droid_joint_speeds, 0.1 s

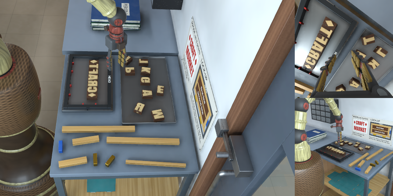R joints -9 16 31 94 -1 40 64, 575 80 89, 0 -2 -100, 81 58 -1, 57. Torso joints 253. Base. Camera 573 -1047 1197, 10 63 -77, 99 -5 9

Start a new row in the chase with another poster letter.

[-0.26, 0.36, -0.13, -0.43, 0.04, 0.19, -0.41, 0.57, 0.000, 0.000, 0.000, 0.00]
